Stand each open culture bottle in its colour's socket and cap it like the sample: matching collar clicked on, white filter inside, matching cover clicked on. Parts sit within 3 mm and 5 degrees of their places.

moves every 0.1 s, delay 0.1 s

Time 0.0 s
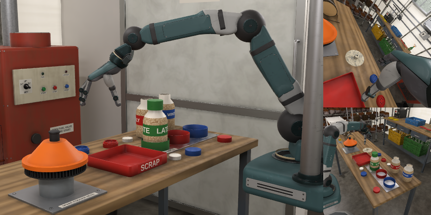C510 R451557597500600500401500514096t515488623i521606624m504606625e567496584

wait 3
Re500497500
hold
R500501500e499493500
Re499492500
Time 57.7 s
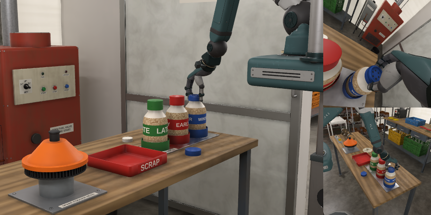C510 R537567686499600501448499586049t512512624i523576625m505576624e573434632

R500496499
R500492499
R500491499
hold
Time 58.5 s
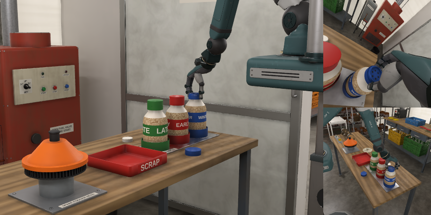C510 R537565686500600500448500586049t512513624i523576625m505577624e574432630

R500506500t500499500i500501500m500501500
Rt500497500i500503500m500503500
Rt500496500i500505500m500505500
Rt502490499i499513500m500513500
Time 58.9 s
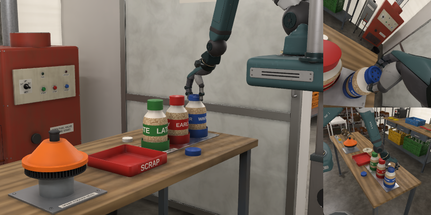C510 R537566686500600500448500586054t512509624i523578625m505578625e574433631

R500500500t503493499i499508500m499508500
R499493500t503497500i498504500m499504500
R495486499500499500500t501503501
R483486497500496500500
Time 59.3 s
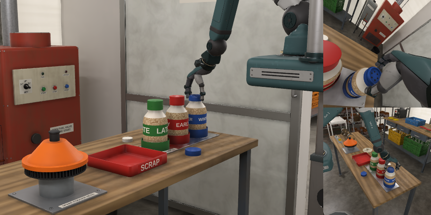C510 R536565686500600500448500586071t515502623i522588625m504588625e574433631

R469491494500494500500t500503500
R458494493500492500500
R451495491500491500500
R449497490500490500500t500501500
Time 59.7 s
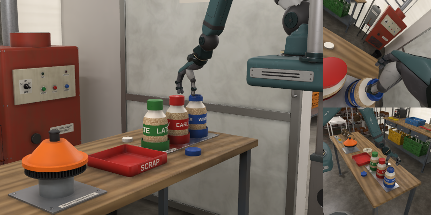C510 R525560684500600500442500581067t515506624i521587625m504587625e571432627

R448500489500491500500
R448506489500491500500
R450513489500492500500
R454520487500493501500
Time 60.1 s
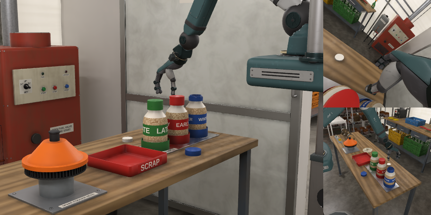C510 R504561680501600500431501572066t515506624i521587625m504587625e561436625

R457525486500493501500
R460529484500493501500
R463533482500493501500
R465536481500494501500
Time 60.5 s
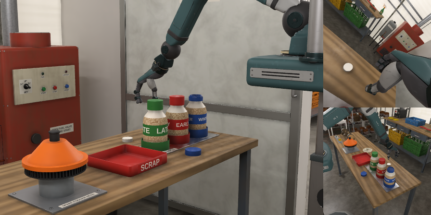C510 R485571675501600500424501564066t515506624i521587625m504587625e550448625

R468537482500494501500
R473538484500495500500
R478537487500496500500
R486530491501497501500
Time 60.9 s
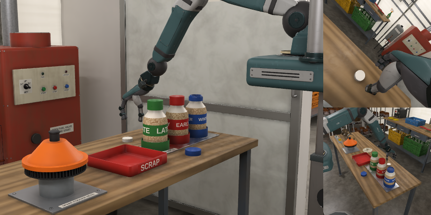C510 R472586668501600499418501558066t515506624i521587625m504587625e540463624

R494522496
R499512498
hold
hold
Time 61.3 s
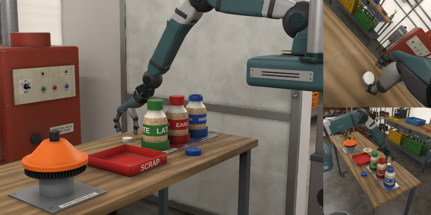C510 R468597666500600500417500555066t515506624i521587625m504587625e537472624

hold
R500505501t500506500i500495500m500495500
R500510501
R500513500i500495500m500495500
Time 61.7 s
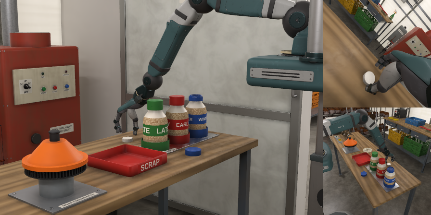C510 R468598666500600500417500555061t515509624i521585625m504585625e537473624

R500513500t500505500i500495500m500495500
R500510500t500504500i500495500m500495500
R501507500t500504500i500495500m500495500
Rt500504500i500495500m500495500
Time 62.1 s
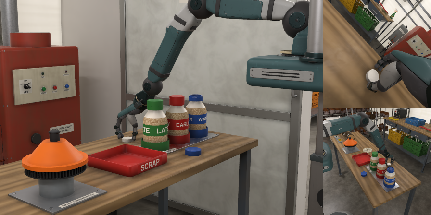C510 R468603666500600500417500555049t515515624i521579625m504579625e536478625

Rt500504500i500495500m500495500
Rt500504500i500495500m500496500
Rt500504500i500495500m500496500
Rt500504500i500495500m500496500
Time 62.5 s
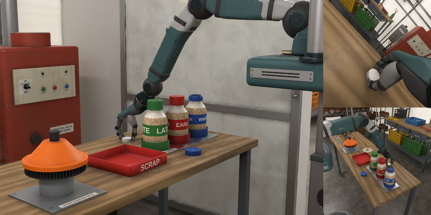C510 R468603666500600500417500555039t515519624i521573625m504573625e536478625

Rt500504500i500495500m500496500
Rt500499500i500501500m500496500
Ri500501500m500496500
Rt500503499i500497499m500501500
R500499500t501509499i500493499m500500499
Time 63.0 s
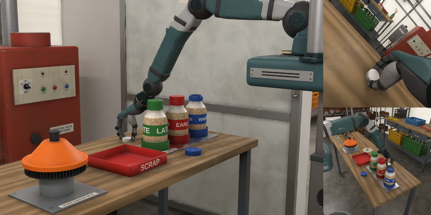C510 R468603666500600500417500555037t515518624i521571626m504569625e536478625

R500489500i500494499
R502477500
R507464502500501500500i500494499m500498500
R513456504500502500500t500508499
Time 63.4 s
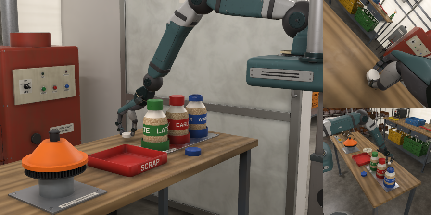C510 R468597666500600500417500556034t515521624i521570625m504570625e537474625

R521454506499503500500
R527456508499504499500t501509498i499493498m500498499
R531458510499505499500t501510498i499492498m500497499
R535461511500505500500
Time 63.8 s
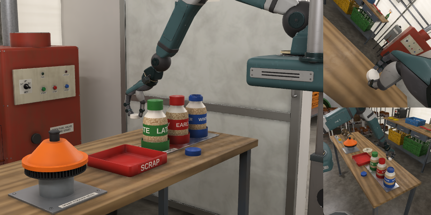C510 R479575669500600500420500561033t515521624i521569625m504569625e546452624

R538464512500506500500t501511498
R540466514500507499500
R541469516499507499500
R542472517500508499500
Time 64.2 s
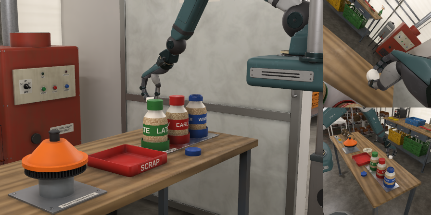C510 R493562674499600500426499567033t515521624i521569625m504569625e555440623

R546477517500508499500
R549484516500509499500
R551492515500510500500
R552499514500510500500
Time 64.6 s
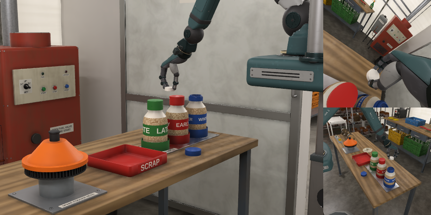C510 R513554680500600500435500576033t515521624i521569625m504569625e567430622

R550504513500510499500
R546507512500509499500
R535508509500507499500
R523508506500504499500
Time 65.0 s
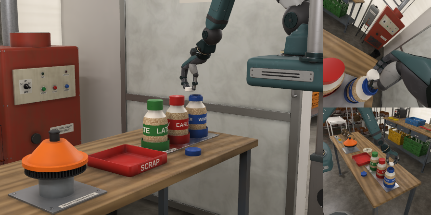C510 R533555684500600500446500584033t515521624i521569625m504569625e575427624

R512505503500502500500
R505502501500501500500
hold
hold
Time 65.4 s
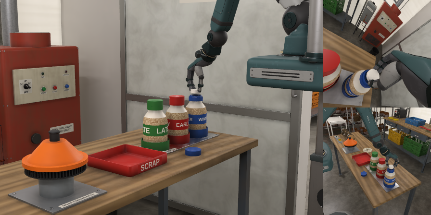C510 R537557685500600500448500586033t515521624i521569625m504569625e577427626

R500503501
R501506501
R501507501
R501507500
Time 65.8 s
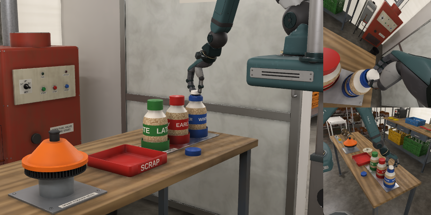C510 R537559685500600500448500586033t515521624i521569625m504569625e577428627

R500505500
R500503500
hold
hold
